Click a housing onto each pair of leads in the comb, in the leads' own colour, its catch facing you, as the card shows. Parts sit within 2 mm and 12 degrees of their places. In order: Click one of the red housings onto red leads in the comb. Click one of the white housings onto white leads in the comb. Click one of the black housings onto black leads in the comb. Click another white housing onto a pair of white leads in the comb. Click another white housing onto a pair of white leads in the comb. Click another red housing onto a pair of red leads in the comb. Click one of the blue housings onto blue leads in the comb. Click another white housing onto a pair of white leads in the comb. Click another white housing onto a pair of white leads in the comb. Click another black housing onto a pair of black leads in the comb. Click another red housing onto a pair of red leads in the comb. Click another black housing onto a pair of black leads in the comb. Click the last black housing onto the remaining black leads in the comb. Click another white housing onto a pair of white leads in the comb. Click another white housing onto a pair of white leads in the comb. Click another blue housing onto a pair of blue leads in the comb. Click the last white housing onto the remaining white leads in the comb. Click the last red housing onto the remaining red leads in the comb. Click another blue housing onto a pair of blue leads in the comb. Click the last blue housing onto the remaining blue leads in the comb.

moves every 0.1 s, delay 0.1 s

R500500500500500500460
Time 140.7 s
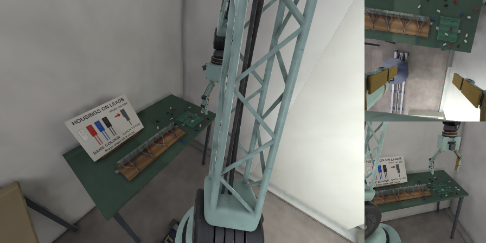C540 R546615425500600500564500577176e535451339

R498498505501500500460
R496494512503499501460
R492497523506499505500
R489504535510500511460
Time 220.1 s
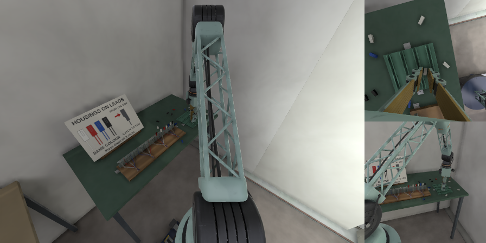C540 R524694490500600500547500412019e525517416

R500501500501501500481
R500501500
R500501500500500500500
hold
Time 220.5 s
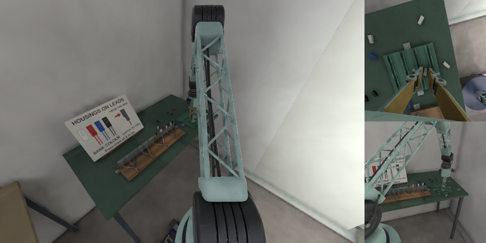C540 R524694490500600501546500411015e525517416

hold
hold
R500500500
R500498500
R499493501
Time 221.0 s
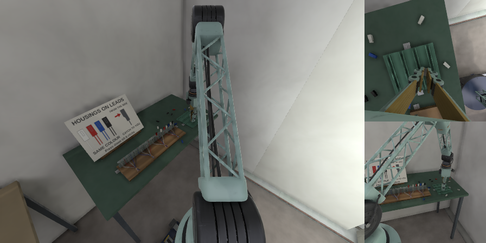C540 R524694490500600500547500412009e525518416

R492485505500498500500
R482479511500496500500
R466481521499493499500
R453488529499490499500
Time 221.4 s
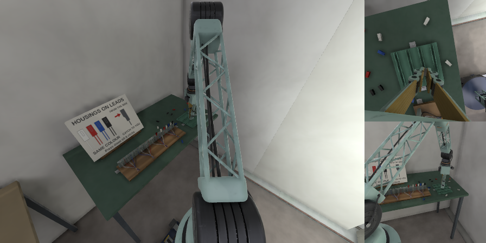C540 R519688493500600501550501413009e523515415

R446498533500489500500
R446505533501489501500
R451510531502490501500
R459515525502491501500
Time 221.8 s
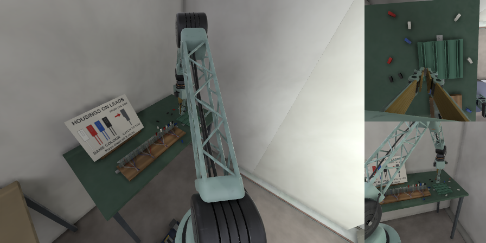C540 R498687506501600498562498422009e510523419

R471517518502493501500
R482519512502495502500
R491517505
R498513502
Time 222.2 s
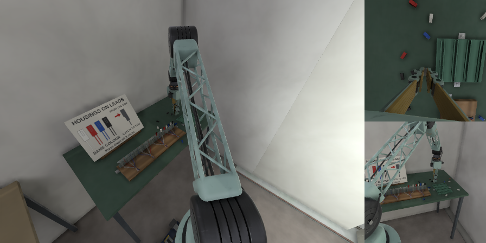C540 R487694513501600499569499428009e502534423

R500508500
R501506500
hold
R500501500500500500510
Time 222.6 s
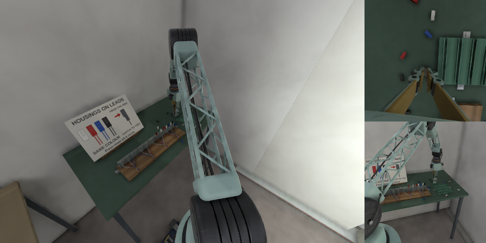C540 R487697513500600500569500428009e502536424

R500501500
hold
hold
R500500500501500499500
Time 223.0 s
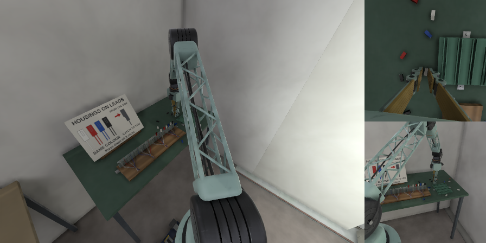C540 R487697513500600500569500428019e502536424

R500499499505500494500
R499498499510500489500
R497497497512500487500
R497497498513500486500
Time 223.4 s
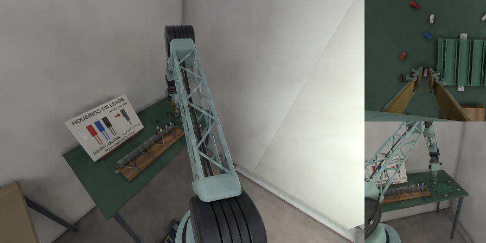C540 R487697513508599508569500428019e498533422

R497497498512500486500
R496498498512500486500
R496498498512500486500
R497499498512500487500
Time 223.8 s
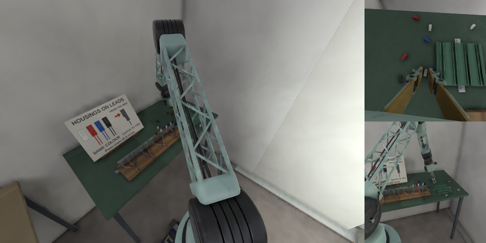C540 R486696512525594524569500428019e488528417

R497500498512500486500
R497500498513500485500
R496500498514500485500
R496501498515500483500
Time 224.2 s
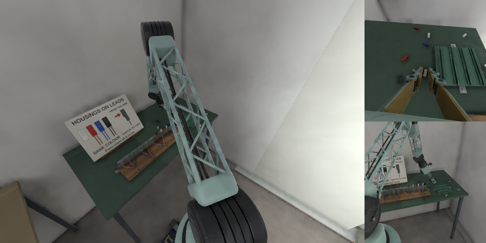C540 R485696511540583539569500428019e477529414

R496502497517500481500
R495503498516500482500
R496501499513500486500
R498501500508500491500
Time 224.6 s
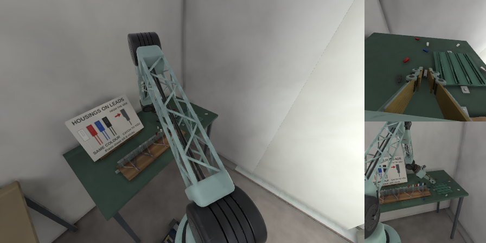C540 R484697510556564554569500428019e463538413

hold
R500499500502500498500
hold
hold
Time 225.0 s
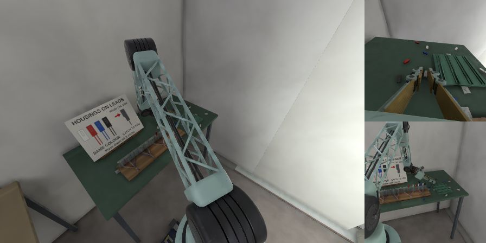C540 R484697510559557557569500428019e458544413

R500500500500503500500
R500500499500506500500
R500501499500506500500
R501501499500503500481
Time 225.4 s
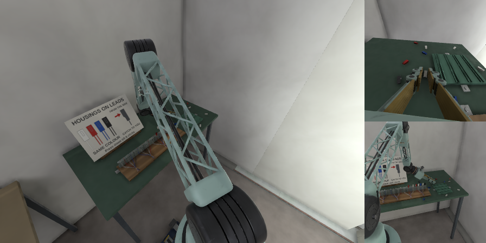C540 R483697509562558554566500425019e457545413

hold
hold
hold
hold
